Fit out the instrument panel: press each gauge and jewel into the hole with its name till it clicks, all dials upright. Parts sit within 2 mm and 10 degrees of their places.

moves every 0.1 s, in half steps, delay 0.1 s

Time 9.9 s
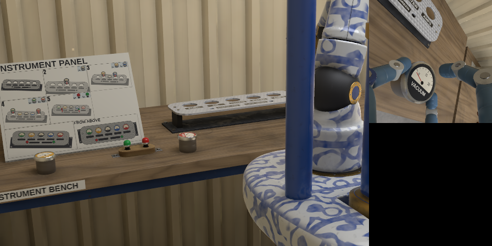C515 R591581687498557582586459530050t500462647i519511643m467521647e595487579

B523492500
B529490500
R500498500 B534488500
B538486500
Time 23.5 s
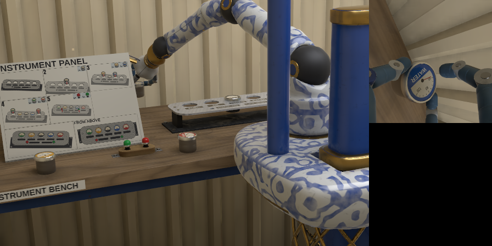C515 R453600772450557565551458575050t500462647i519511642m467521646e540527684

R602466477497464499500
R604476476497462499500
R602482477499460498500
R600486478499460498500e588474495
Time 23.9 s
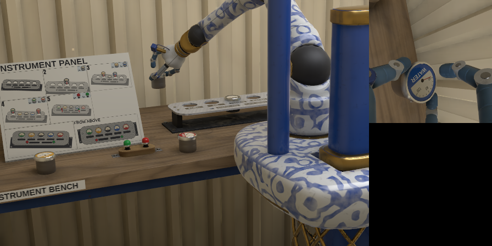C515 R471594767436557552532458585050t500462647i519511642m467521646e561519687

R598488479497462499500m511483496e569476488
R598492479498462501500e561484489
R599496481497462499500e556494492
R599498481499460498500e551502496
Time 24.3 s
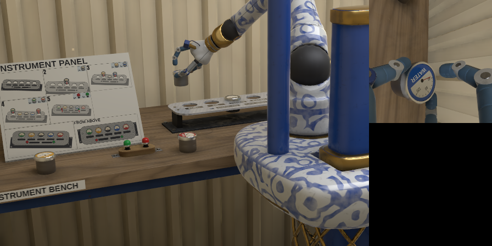C515 R494591761424557529504458591051t500462647i519511642m466521647e581514684

R599498481499460498500
R599500481500462500500
R599502481498462501500
R597506482497462499500
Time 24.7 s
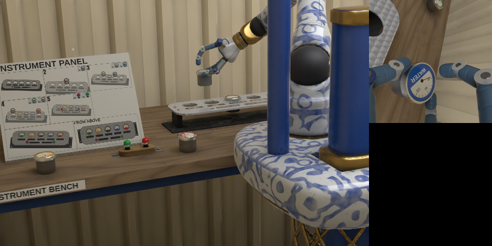C515 R515591756418557507478458588051t500462647i519511642m465520647e591516685

R597506482499460498500
R596508480499460498500
R596510480499462498500
R596510480498462501500
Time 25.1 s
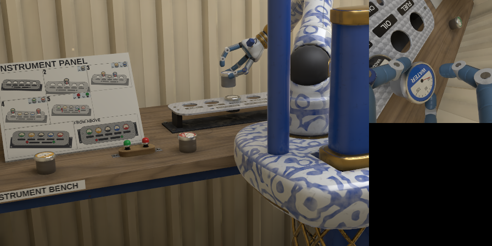C515 R536592751420558484454459579051t500462647i519511642m465520647e598523688

R595512481498462501500
R586514482499466498500
R572514484499472498500m514485494
R550512488498478501500
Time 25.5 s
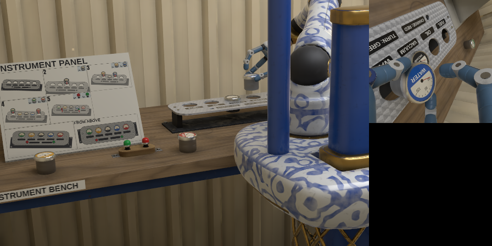C515 R553594748425558467438459567051t500462647i519511642m465520647e601531691

R530508493498486501500
R514506496
hold
hold
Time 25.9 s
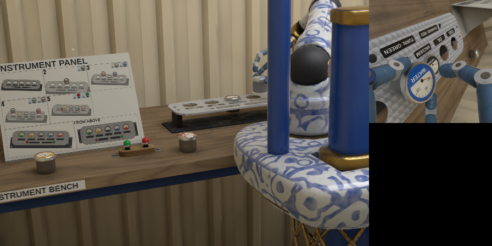C515 R558596746428557461433459562050t500462647i519511642m466521646e602537693

hold
hold
R484506512
R471516524
R471522524498500501500
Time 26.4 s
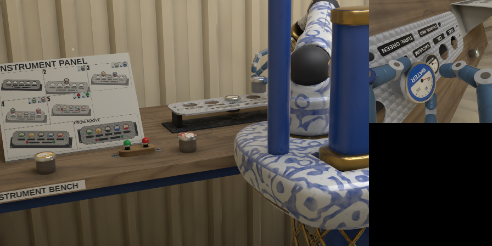C515 R556597748428557460433459562050t500462647i519511642m466521646e601538694

R481520515
R492516506500500500500
R498512501
R500512500
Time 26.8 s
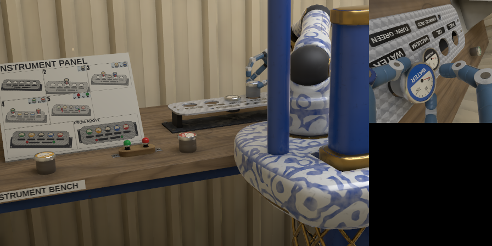C515 R553601751428557460433459562050t500462647i519511642m466521646e597545697

R500516500
R500524500
R502532499
R502532499
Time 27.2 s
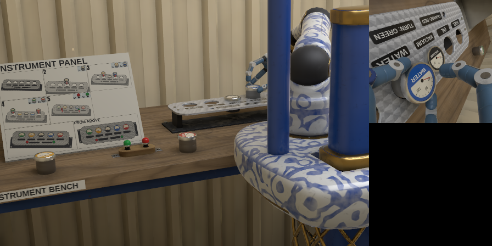C515 R553607751428557460433459562050t500462647i519511642m466521646e597548698

R500528500
R500516500
hold
hold
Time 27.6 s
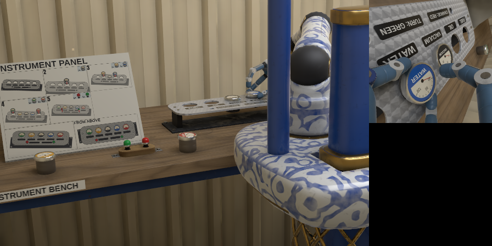C515 R553610751428557460433459562050t500463646i519511642m466521646e597551698

R500502500t500506499m507492498
R500504500t500499500m501500500
Ri501501500m499500500
Rt500497500i502501500m499500500
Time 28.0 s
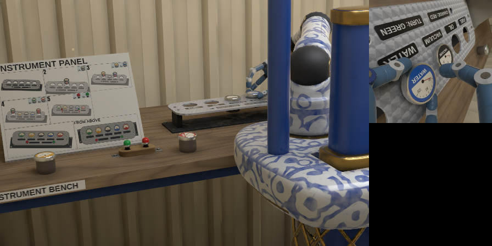C515 R553610751428557459433460562052t500463646i519511642m465523647e597551698

R500500500t500496500i503502500m499499500
R500496500t500495501m498500500
R502484499t500489501i513507503m493502500
R502472495497502499500t500488501i516509504m492502500
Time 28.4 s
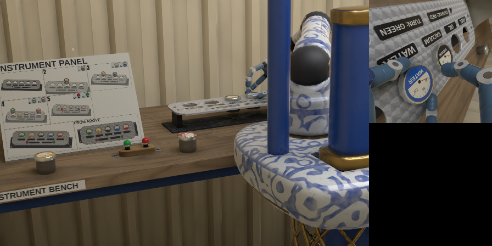C515 R553609751428557460433459562060t500458647i523513643m462524647e597549698

R505470482491508495500t500494500i515509503m495501500
R509476472485512491500t500500499i510506502m499499500
R514486467482514489500t500503500m503498500
R512498468482514490500
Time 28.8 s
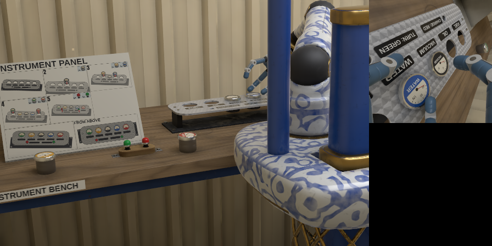C515 R555604745428557460436470571078t500453646i538522647m458524647e600539694

R507514481489508494500
R504530494
R500538500
R497542497m494499501
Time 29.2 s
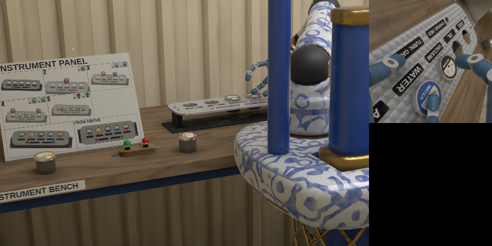C515 R557608743428557461439474575072t500454647i539523647m469526645e602538693

R493534494m487496503
Rm480494504
R489520494m476492504
Rm473492504
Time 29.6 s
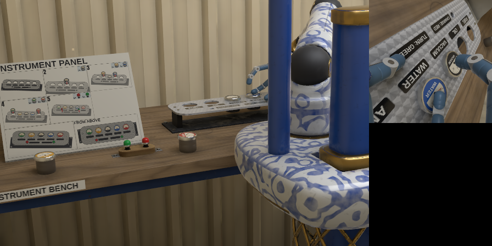C515 R557610744428559463439472574070t500454647i539523647m477529643e603539693

R489516494i501501500m469492504
R489504494t500496500i504502500m463494503
R485486491m460495502
R471464480491498500500m460496501
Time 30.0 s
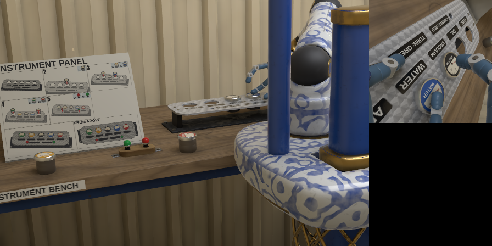C515 R556607743428558462439472574076t500451647i542524647m467525646e602537693

R453448469494502501500m465500499
R428454454m474501497
R414464443498504501500m494502499
R411472440499506503500m515499501
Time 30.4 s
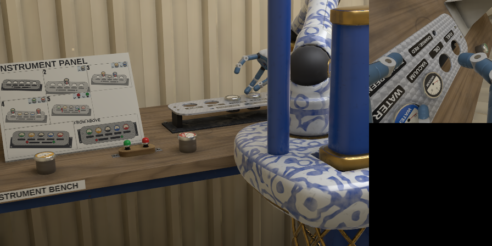C515 R544599736427557463440474576097t500450647i543525647m433524645e600527689

R412478437501506502500m522501502
R410482438501506502500m519500501
R408484434501506502500m511501500
R408486434503506501500
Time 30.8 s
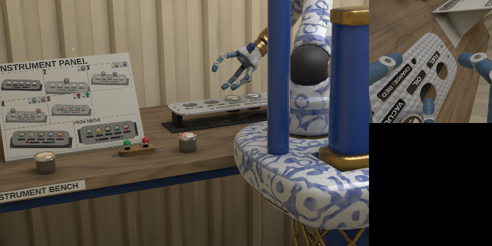C515 R523594720425557468445473579085t500450647i543525647m454524647e594511679

R409488436503508501500
R409490436503508501500
R408490434503506501500
R407492433503508503500
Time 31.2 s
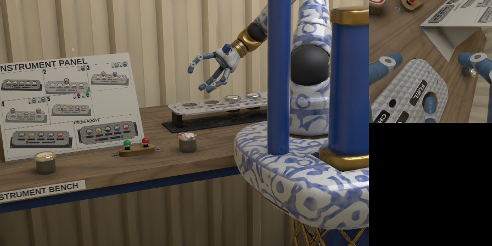C515 R503592707423558473450471581084t500450647i543525647m456525647e588503674

R407492433503508503500
R410494434503508501500
R410494434503508501500
R411496431503508503500
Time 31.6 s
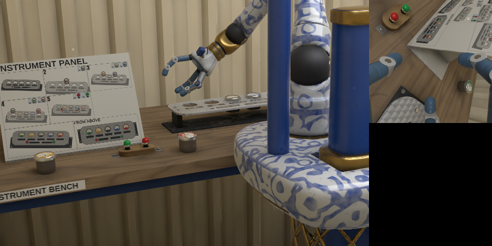C515 R483591692421558479455469584084t500450647i543525647m456525647e582500671

R411496431503508503500
R409496432503510501500
R411498431503510501500
R422502437503508501500
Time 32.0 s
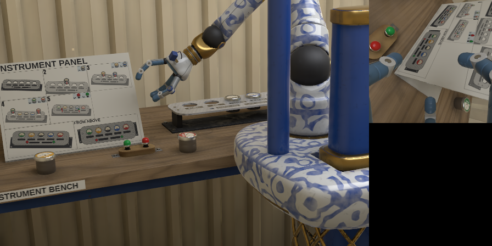C515 R464591677420558485460467586084t500450647i543525647m456525647e576503675

R435502444503506501500e520630610
R436498448503506501500e504650608
R427494446503510503500e455626574
R414500434503510503500e412590538
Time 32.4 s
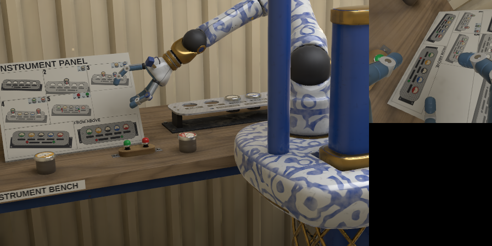C515 R451592667420559489463466587084t500450647i543525647m456525647e577523691

R410504429503512503500e392566514
R414508427503512503500e384550496
R415510425503510503500e381540480
R417514424503510501500e381534467
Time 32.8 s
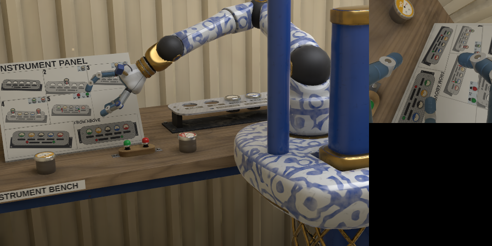C515 R430594650419558498471463588084t500450647i543525647m456525647e548539694

R417516424503512501500e385530456
R418520423503512503500e386530444
R423530423504512500500e394534437
R428538430504510500500
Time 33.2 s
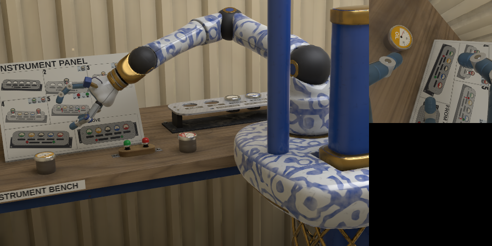C515 R413599634419558506478461589084t500450647i543525647m456525647e524546682

R441548439503508501500
R458548456503506501500
R477540478503504501500
R491526491501502502500
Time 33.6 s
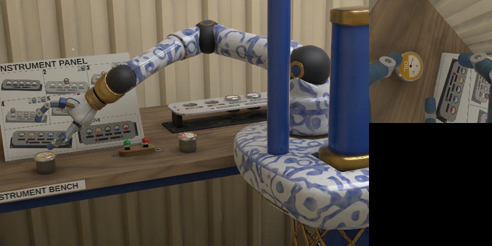C515 R404608624419558510482459590084t500450647i543525647m456525647e513551673

R497512499
hold
hold
hold
R491504500500494500500e502508504
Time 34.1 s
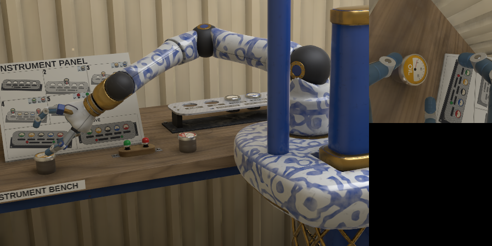C515 R403610624419558511483459590084t500450647i543525647m456525647e511554671

R482510499500486500500e503512505
R476516500500482500500e503514505
R474522501501480502500
R481526502499486503500
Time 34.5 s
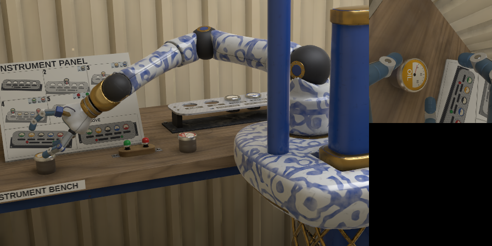C515 R399612624419558504475459588084t500450647i543525647m456525647e511556672

R492526502498494501500t500502500i498499500m503499500
R497518499t500508500i493496500m507496500
R500512500t500512500i490494500m511494500
Rt500512500i489494500m510494500
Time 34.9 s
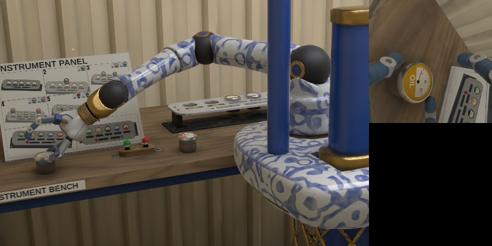C515 R397618623418557499470459586076t500454647i540523647m460523647e511560672

Rt500512500i489494500m511494500
Rt500502499i498499499m502498499
Rt500505498i495497498m508494498
Rt500509496i492495496m513490495
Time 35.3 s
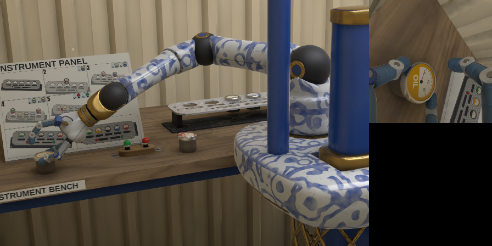C515 R397618624418557498470459586060t500461648i530517647m465522647e511560672

Rt500512497i490494497m514490496
Rt500514497i491495497m515488496
Rm513487496
Rm511485496
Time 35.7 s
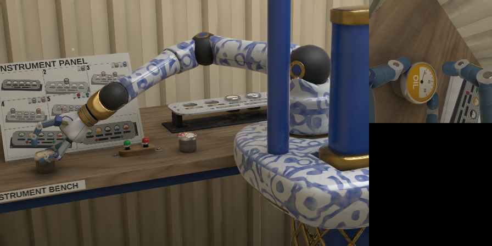C515 R397618624418557498470459586051t500462646i521512643m469523646e511560672

hold
R500496500
R500482500
R506466504
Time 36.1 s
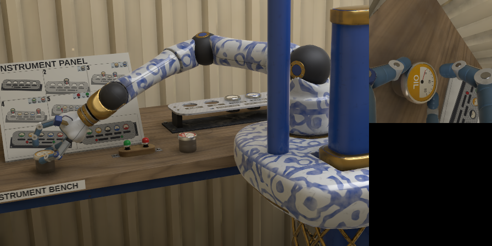C515 R397617624418557498470459586050t500462647i519511642m469523646e511559672

R525446517m511484496e526462523
R546430532500502500500e544452537
R564434548500504500500m510483496e558448546
R574448556500506500500e573452552
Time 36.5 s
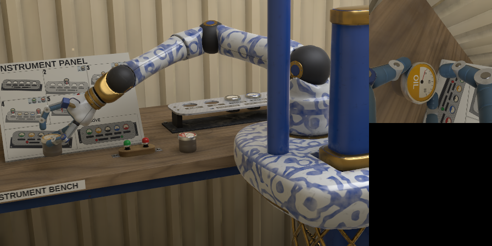C515 R406604630418557500471459587050t500462647i519511642m468522647e520549679

R581460562500506500500e579460552
R583468565500506500500e586462548
R586474566499506498500e591468544
R586478566499506498500e595472540
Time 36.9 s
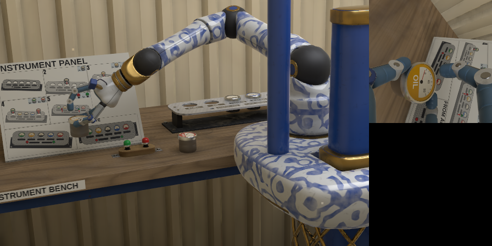C515 R421597642418557503475459588050t500462647i519511642m467521647e533543687

R585482569502506499500e599474534
R585484569502506499500e600476527
R585486571499508498500e607478521
R586488573499508498500e609478512
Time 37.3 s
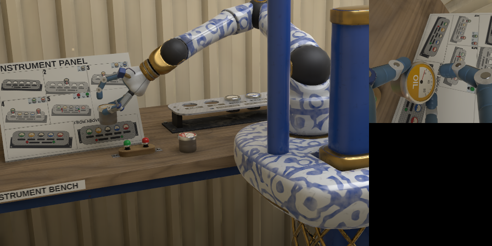C515 R442593659418557508480459589050t500462647i519511642m467521647e560536696

R585492571500508500500e610480504
R584492572500508500500e608482496
R584494573500508500500e609482487
R583496574500508500500e607480479
